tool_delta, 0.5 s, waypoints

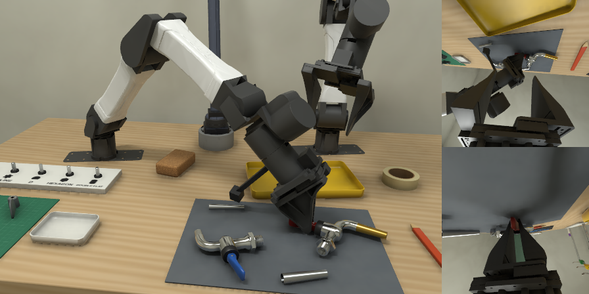R 154 391 582, 63 73 -27, 39 0 92, 13. L 211 238 699, -38 82 -43, 84 11 -53, 72. Camera 404, 0 38 93, 100 0 0

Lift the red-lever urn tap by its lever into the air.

R501502497498502499490 L488492505499505538496
